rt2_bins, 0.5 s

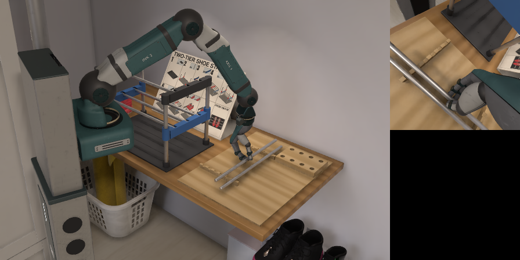R 568 -122 50, 20 -57 -80, -27 75 -60, 7, tips 15 36 124, 24 58 126, 6 58 125. Base. Camera -290 -1240 929, 43 76 -48, 88 -48 2

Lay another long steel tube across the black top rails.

0 128 128 209 128 128 128 255 128 128 128 128 128 128 128 128 128 128 128 128
